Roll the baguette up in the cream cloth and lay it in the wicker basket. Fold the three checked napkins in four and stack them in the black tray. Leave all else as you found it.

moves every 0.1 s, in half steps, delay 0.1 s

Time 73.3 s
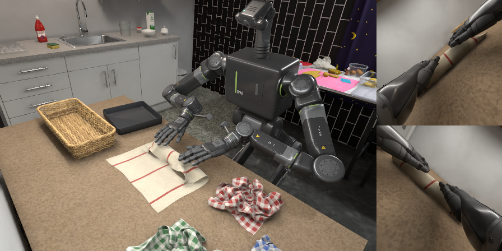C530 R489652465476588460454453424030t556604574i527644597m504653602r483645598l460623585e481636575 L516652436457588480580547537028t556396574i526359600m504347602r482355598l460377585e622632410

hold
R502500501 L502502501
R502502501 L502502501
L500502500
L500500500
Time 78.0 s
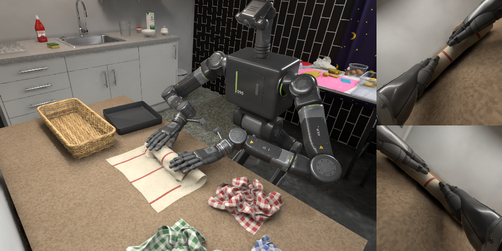C530 R481654457475588458455452425030t556604574i527644597m504653602r483645598l460623585e481636571 L507655428456588480580548537028t556395573i527357597m504347602r482355598l460377585e618632410

R485504490i500499500 L487504486i501500500
R483504489i499501497 L487502486t499501503i501500500
R483504489i500502496 L487506486
R486502488i500502496 L486504488i500499500
R486502488t499500501i500503494 L486504488
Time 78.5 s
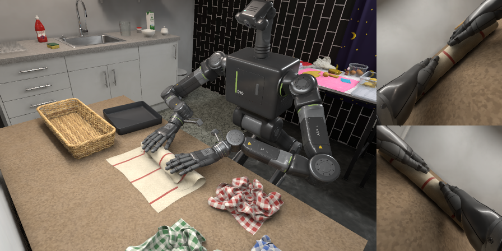C530 R478654455476588459455452425029t556604574i527644597m504653602r483645598l460623585e480636569 L504655425456588480579548537028t556395573i527357597m504347602r482355598l460377585e617632410

R486502488i500504493 L487504486t500502503i499500500
R486500488i500504492 L487502486t501502503i499500499
R487500486t500499502i501504493 L487504486t499502503
R487502486t501498502i501501498 L487506486i500501500
R486504488i500499501 L488506485t498501503i500500499
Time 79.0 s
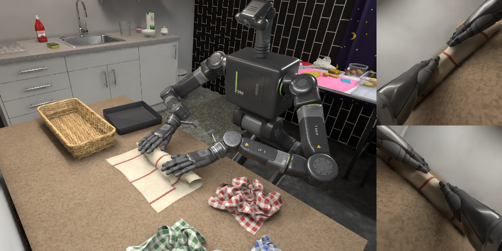C530 R475654452476588459455453424030t556605573i527647593m504653602r483645598l460623585e479635566 L501654423455587480579549537029t557396574i526357598m504347602r482355598l460377585e615631410

R487504491t500498503 L489506486
R489506490t499500501i500499501 L490510488i501500499
R493504492 L493508492t498500501i501498497
R496504494i502498503 L495506493t497500501i501498497
R499504497i502498502
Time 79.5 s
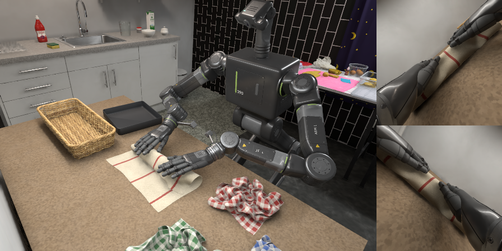C530 R471653449476588459454452425031t556604574i525646594m504653602r483645598l460623585e479635564 L498654420456587480579549537030t557397575i526357598m504347602r482355598l460377585e613631409

R501504498 Lt497500502i501498496
Ri502498502 Lt499500502i501498496
Li501498495
Ri502498501 Lt496500502i501497493
Ri502498500 Lt497500502i501496492
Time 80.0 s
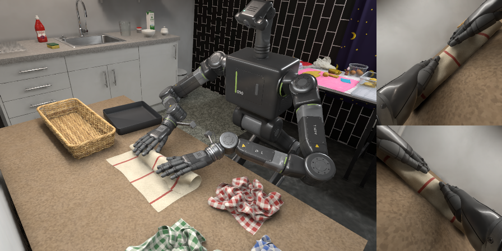C530 R471653449476588459454452425030t556604574i526644597m504653602r483645598l460623585e478635564 L497654419456588480580548537030t557397574i527356597m504347602r482355598l460377585e612630409

Ri502499499 Lt497500502i500499496
Ri501500498 Li499502503
Ri500501499 Lt499500500i499502504
Ri499501500 Li500501502
Li500502503
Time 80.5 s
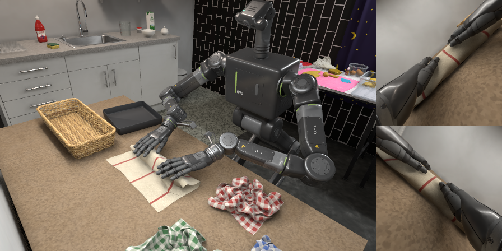C530 R471654449476588460454453424029t555604574i528643596m504653602r483645598l460623585e479635564 L498655419457588480580547537030t554396576i527355594m504347602r482355598l460377585e612630409

Lt502500499
hold
Li500500501
Rt501500500
hold
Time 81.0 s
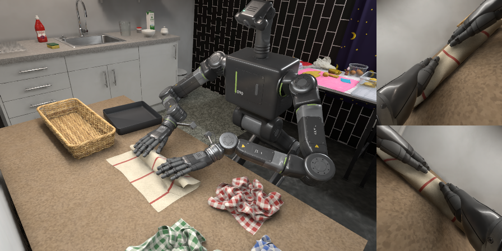C530 R471654449476588460455453424030t555604575i527644596m504653602r483645598l460623585e478635564 L498655419457588480580547537030t555396575i527356596m504347602r482355598l460377585e612630409

hold
Rt501500500
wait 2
Rt497501500
R500500500t496502500 L500500500
R498500499t497501500 L496500498
R496502495t501500500 L496500495i500501500
R492502494t501499500 L492500494
R490502493 L491500491
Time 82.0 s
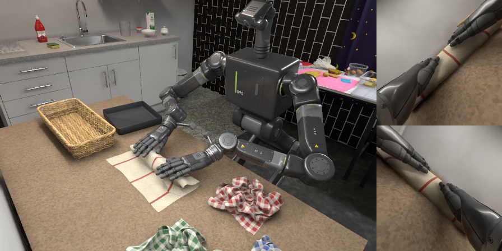C530 R471654448476588460455453424029t555604574i527644596m504653602r483645598l460623585e478635564 L497655419457588480580547537030t555396575i527356596m504347602r482355598l460377585e612630409

R489502490t500500501i500500501 L489500490
R488500489t498500501 L489500490
R488502489t500500501 L488500489
R488502489t499499501i500499500 L487502486
R488504489 L487502486
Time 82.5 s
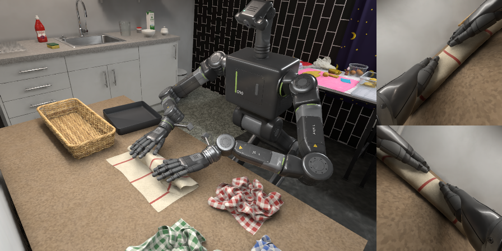C530 R468654446476588459455453424030t557604573i527645596m504653602r483645598l460623585e478634562 L494655416457588480580548537029t556396573i527357596m504347602r482355598l460377585e610630409

R486504488t498499502i500499501 L488502489
R486504488i500500499 L488502489t500501502
R486504488t498500503 L488504489
R488504489i500503496 L489504487t500502503
R487504491t498499503i501503496 L489504487t500502503
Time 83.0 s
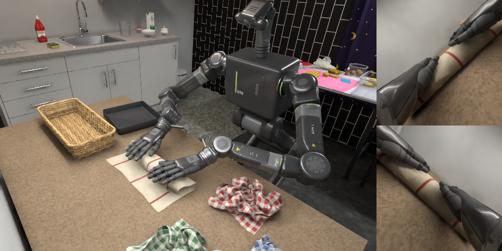C530 R465654442476588459455452425028t555604573i526641600m504653602r483645598l460623585e478634559 L491654413456588480580548537028t556395573i527357596m504347602r482355598l460377585e607629409

R485504490t499499503 L489504487t499502503
R485504490 L487504486
R485506490 L486504488t499501503
R485506490t499499503 L486506488t499501503
R485504490 L488506489t499501503
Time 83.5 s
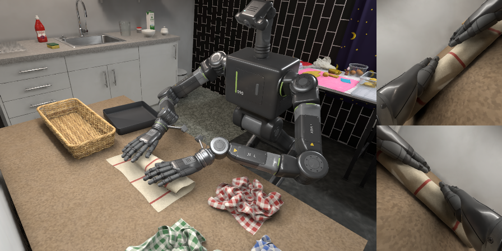C530 R462653440476588459455453424028t556604574i527641600m504653602r483645598l460623585e477633556 L488654410456588481580548537029t556396574i527357596m504347602r482355598l460377585e605628409

R483504489t500498503 L489506486
R483506489 L489506486
R483506489 L488506485t500501502
R486506488t498499502 L488506485
R486506488t498500502 L487506486t499501502
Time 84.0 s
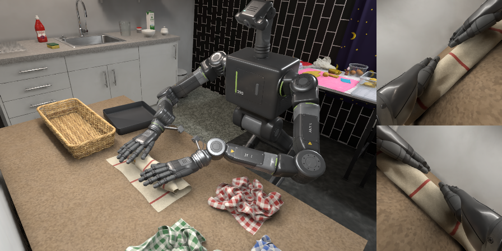C530 R458652437476588459455453425029t556603575i527641600m504653602r483645598l460623585e476632553 L484653408456588481580548537030t557397575i527357596m504347602r482355598l460377585e602628409

R486506488 L487506486t498501502
R485506490 L487506486t499501502
R485506490i500503496 L487506486
R485506490t500499502 L489504487t499501501
R487504491t501499501 L488504489t499500501
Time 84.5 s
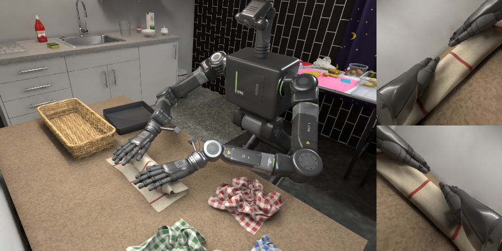C530 R455652433476588459455453424028t555604575i527641600m504653602r483645598l460623585e476631550 L481652404456588481580548537030t556397575i527357596m504347602r482355598l460377585e600626409

R487504491 L489504490t499500501
R487502491t501498501 L489502490t499500501
R488502492 L490502488t500500501
R490502493t501499501 L489502490
R495502493t503499500 L493502492
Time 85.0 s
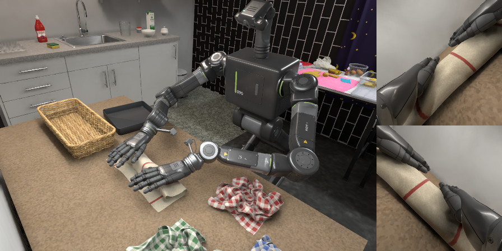C530 R451652431476588460454453424029t555603575i527641600m504653602r483645598l460623585e476629548 L478652402457588481580547537030t555396575i527357596m504347602r482355598l460377585e597625409

R496502494t503499500 L494502495t501500500
R497504496t499500500 L497502496t501500500
Rt499500500 L498502499
Lt501500500
Rt501500500 Lt500500499
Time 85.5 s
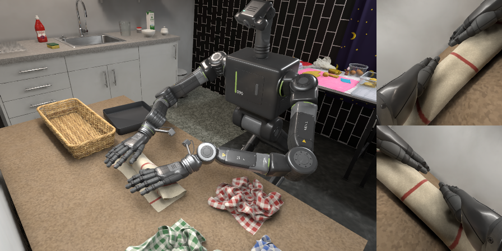C530 R450652429477588459454453424029t555603575i527641600m504653602r483645598l460623585e475629546 L476653400457588480580547537030t556396575i527357596m504347602r482355598l460377585e596625409

Rt501500500 Lt501500499
Lt499500500
Lt498499500
hold
hold
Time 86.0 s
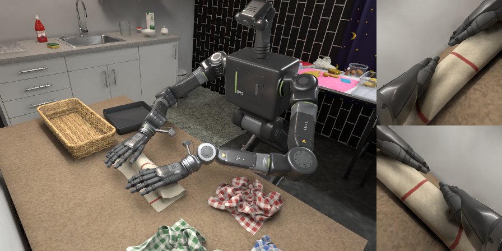C530 R450652429476588459454453424029t556604574i527642600m504653602r483645598l460623585e476629546 L476653400457588480580547537029t556396574i527357596m504347602r482355598l460377585e595625409

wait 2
R501494503 L502492501t499501501
R501486503 L502484501
R500478500 L502476501
R504472502 L503472504t501500500
R512476508 L509476509
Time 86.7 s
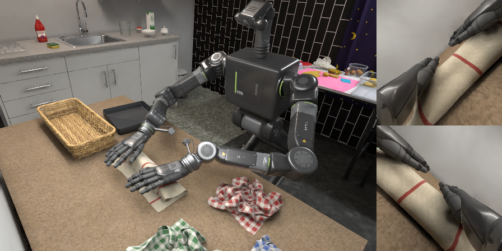C530 R450650429476589460454454424029t556604575i527642600m504653602r483645598l460623585e475628546 L476651400457588480580547537030t555397575i527357596m504347602r482355598l460377585e596624409

R519482516 L518482518
R527488525 L527488525
R532490530 L535490529
R534494531 L534494531
R535498529 L532498530
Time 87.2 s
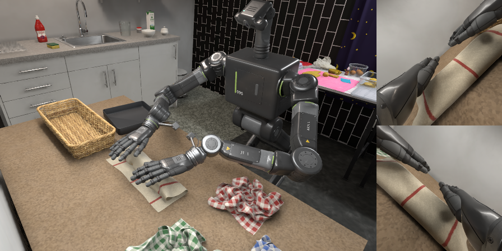C530 R455646434476588460455453424029t556604575i527642600m504653602r483645598l460623585e475628550 L481647404457588480580547537029t555396575i527357596m504347602r482355598l460377585e599624408

R531502527 L529504526e521504498
R529508526 L530506524
R525510522 L527510523
R521512520e503504517 L521510520
R515508514 L515508514
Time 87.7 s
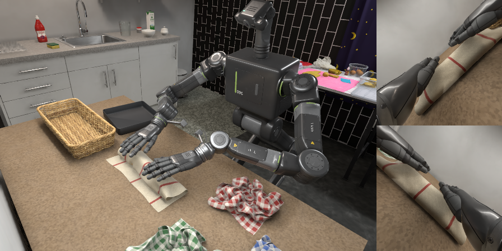C530 R462647440476588460454453424029t556604575i527642600m504653602r483645598l460623585e476631556 L488648411457588480580547537029t555396575i527357596m504347602r482355598l460377585e605626408

R511506510 L511506510
L506504505
R504500502
L502498501
hold
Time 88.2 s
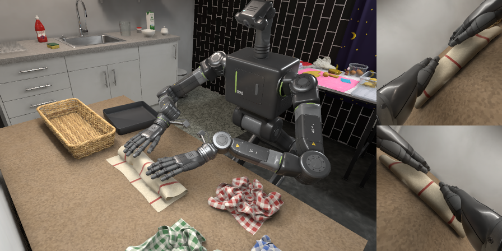C530 R464649442476588460454453424029t556604575i527642600m504653602r483645598l460623585e476632558 L490650413457588480580547537029t555396575i527357596m504347602r482355598l460377585e606627408

hold
R502500501 L502500501
R502506501 L502506501
R502512501 L502512501
R502514501 L501516503
R502512501 L501514503
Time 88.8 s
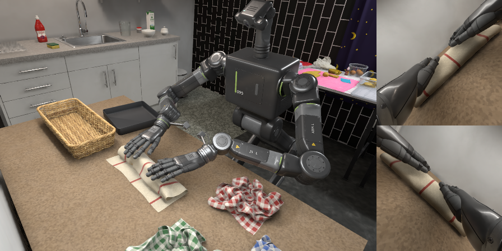C530 R464651442476588460455453424029t556604575i527642600m504653602r483645598l460623585e477632558 L490651413457588480580547537029t555396575i527357596m504347602r482355598l460377585e607628409

R502510501 L502510501
R501508503i500501498 L500506500
Ri501501498 L500504500
hold
R500502500i501500498 L502502501i500500501
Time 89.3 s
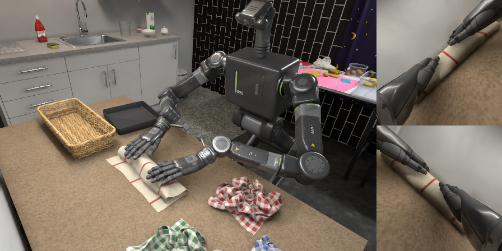C530 R464652442476588459455453425030t556604575i526644597m504653602r483645598l460623585e478633558 L490654412457588480580547537029t555396575i527357596m504347602r482355598l460377585e607629409

Ri501500498 L502502501
Ri500497502 L502504501
Ri500500498
Ri500500497 Li500502503
hold
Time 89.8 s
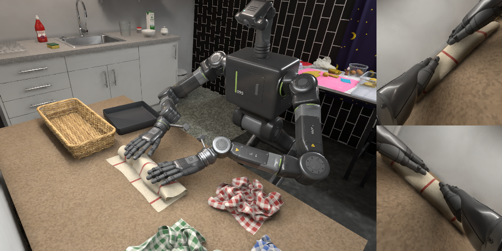C530 R464652442476588459455453424030t556604575i527643597m504653602r483645598l460623585e477633558 L490654412457588480580548537030t555396575i527355595m504347602r482355598l460377585e607630410

Ri500501496 Li501502502
Ri500499500 L501502503
Ri500499503 Li501503504
Ri500499503 Li501504504
Ri500499503
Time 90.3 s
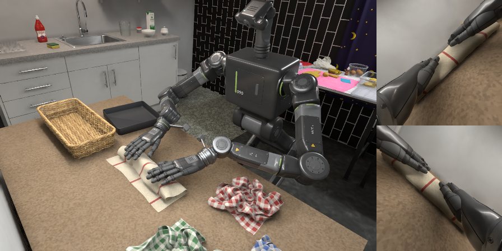C530 R464653442476588460455453424030t556604575i527643596m504653602r483645598l460623585e477633558 L490654412456588480579548537030t555396575i526355595m504347602r482355598l460377585e607630410

Ri500501500 Li502502502
Li501503503
Li501504504
hold
Li501504504
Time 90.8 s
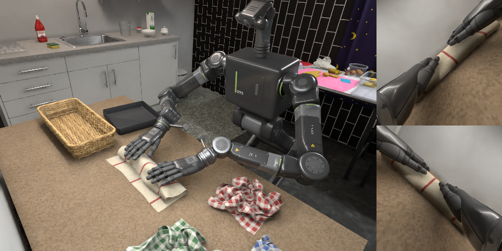C530 R464653442476588460455453424030t556604575i527644596m504653602r483645598l460623585e477633558 L490654412456588480580548537030t555396575i527356596m504347602r482355598l460377585e607630410

R498500499 L500502500
R496502498 L497502496
R496502495i500499501 L496502495i500502503
R494500495i500499501 L494502495i500502503
R491500491i500499501 L490502493i500503504
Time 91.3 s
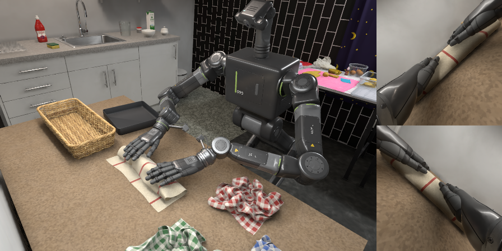C530 R463653441476588460455453424030t556604575i527644596m504653602r483645598l460623585e478633558 L489654412456588480580548537030t555396575i527356596m504347602r482355598l460377585e607630410

R489500490 L489500490i500504505
R489500490 L488500489
R488500489i500499500 L488500489
R488500489 L488502489i500503503
R488502489 L488502489
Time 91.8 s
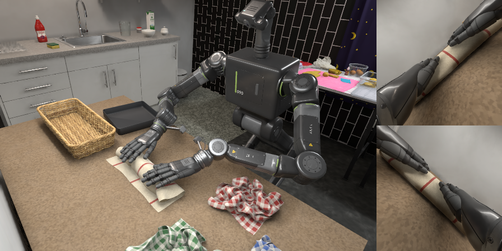C530 R460653438476588460455453424029t556604574i527643597m504653602r483645598l460623585e477633555 L486654409456588480580548537029t556396574i527358599m504347602r482355598l460377585e605629410

R488502489t500500501 L489502487i500501501
R488502489i500500501 L489502487
R486502488 L487502486i499499500
R488500489 L487502486i499499499
R488500489t500499502 L487502486t499501502
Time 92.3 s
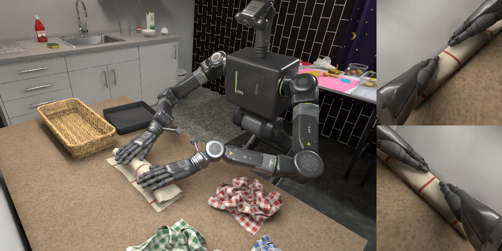C530 R457654436476588459455453424029t556605573i527643597m504653602r483645598l460623585e477632553 L483654406456588480580548537028t556395573i527357598m504347602r482355598l460377585e602628410

R488502489 L489504487t499501503i500501500
R486504488t501498502 L489506487
R486504488t499499503i500500499 L489506487i500498497
R488504489 L487506486i500500499
R488502489 L489506487t500502503i500500498
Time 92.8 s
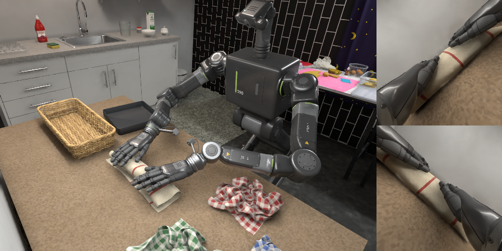C530 R454653433476588459455453425029t556604573i527643597m504653602r483645598l460623585e477631550 L480653404456587481579548537028t556395573i526359600m504347602r482355598l460377585e599627410

R488504489t500498503 L489506487i501500498
R487504491t500498504 L489504487t499502504i501496493
R487504491 L489504487t500502504i501495492
R487502491 L489502487i500496495
R487502491t501497504 L489504487i500500499
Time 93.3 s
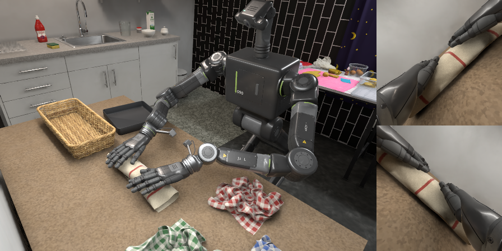C530 R451653430476588459454453425029t555604574i527643596m504653602r483645598l460623585e476630547 L477653400456588481579548537028t555396574i527358599m504347602r482355598l460377585e596626410

R488502489t502497503 L489502487t501502503
R489502490 L489502487i500500499
R489502490 L490502488t502502503i501496495
R489500490t502499501 L490502488t502502501
R489500490t501500500 L489500490
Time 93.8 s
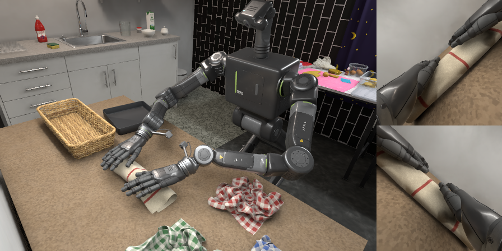C530 R447653427476588460454453424030t555603576i527643596m504653602r483645598l460623585e476629544 L473653397457588481580547537029t556397576i526360602m504347602r482355598l460377585e593625410

R489500490t501500500 L488500489t498500501i500497496
R488500489 L488500489t495499501
R488500489 L488500489t499500500
R488500489t499500500 L488500489t501500499
R488500489 L486502488
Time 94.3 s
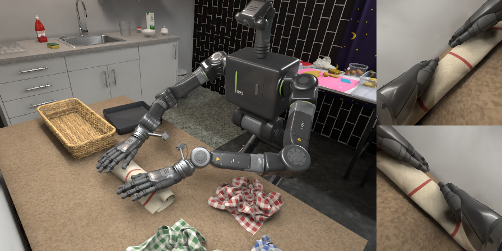C530 R444653424476588460455453424030t557603575i527643596m504653602r483645598l460623585e476627541 L470653394457588480580547537028t554397576i526360601m504347602r482355598l460377585e590624411

R488500489t499500500 L486502488t502500499
R488502489 L488500489t502501500
R488502489 L488500489
R488502489 L488502489
R488502489 L487502491t501500500
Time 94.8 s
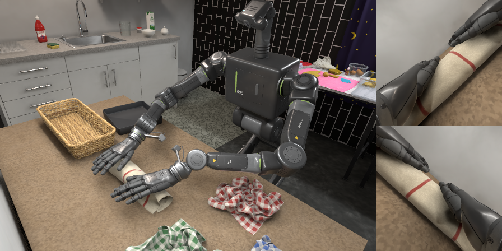C530 R441653421476588459455453424029t556604574i527643596m504653602r483645598l460623585e476626537 L467653391457588481580547537028t556397574i526360601m504347602r482355598l460377585e587622411

R486502488 L488502489
R487502491 L488502489
R488502492t499500502 L489502490
R490504493 L491502491t499500501
R491504495 L494502495
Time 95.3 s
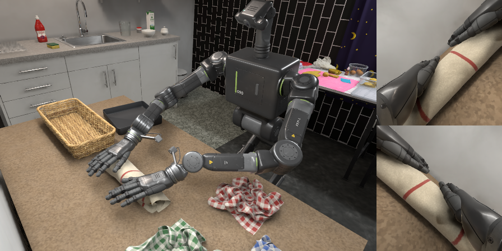C530 R438653418476588459455453424029t556604574i527643596m504653602r483645598l460623585e476624534 L464653389457588481580547537028t557396574i526360601m504347602r482355598l460377585e583620412

R494504499 L496502495t499500501
hold
hold
hold
Rt499500501
hold
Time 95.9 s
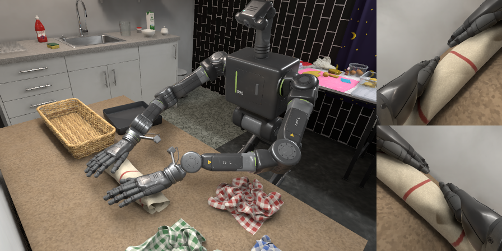C530 R437652417476588460455453424029t556604575i527643596m504653602r483645598l460623585e476623532 L463653388457588480580547537028t557397575i526360601m504347602r482355598l460377585e582620412

hold
hold
hold
Rt501499500 Lt499500500
hold
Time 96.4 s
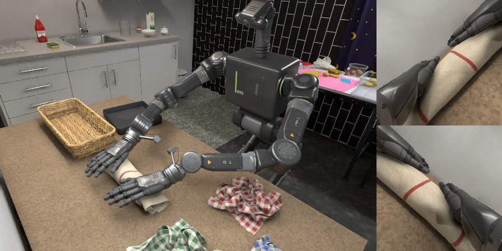C530 R437652417476588460455453424029t555604575i527643596m504653602r483645598l460623585e476623532 L463653388457588480580547537028t556396575i526359601m504347602r482355598l460377585e582620412

Rt500499500 Lt499499500
hold
hold
Rt500500501
hold
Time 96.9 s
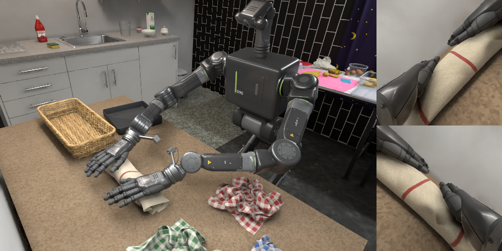C530 R437652418476588459454453424029t554604574i527643596m504653602r483645598l460623585e476623533 L463653388457588480580547537028t557396574i526359601m504347602r482355598l460377585e582620412

hold
Rt501499501 Lt499500500
Lt498499500
Lt499500500
Lt498500500
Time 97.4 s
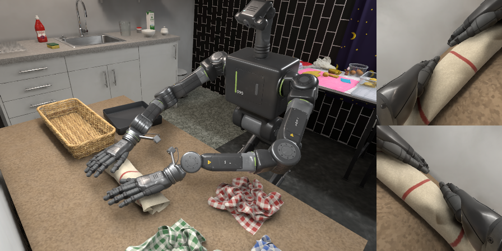C530 R437652418476588459455453424029t555604574i527643596m504653602r483645598l460623585e476623533 L463653388457588480580547537028t556396574i526359601m504347602r482355598l460377585e582620413

hold
Lt499500500
Rt499500501 Lt504502500
hold
hold
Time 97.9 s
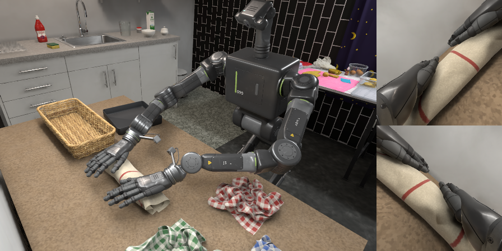C530 R437653417476588459455453424030t556604574i527643596m504653602r483645598l460623585e476623533 L463653388457588481580547537028t555396574i526359601m504347602r482355598l460377585e582620412

Lt505502500
Lt497499501
Lt497499501
Rt499500500 Lt496499502
Rt498500500
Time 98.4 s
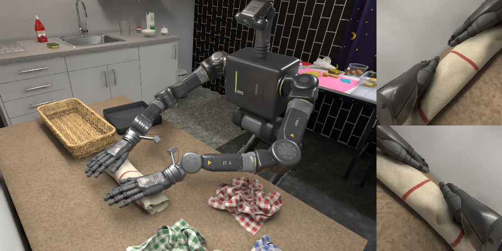C530 R437653417476588459455453424029t555604574i527643596m504653602r483645598l460623585e476623533 L463653388457588481580547537028t555396574i526359601m504347602r482355598l460377585e582620412

Lt501500501
Rt498500501 Lt500500501
Rt497501501 Lt499500501
Rt497501501
Rt498500501 Lt499500500
Lt499500500
hold
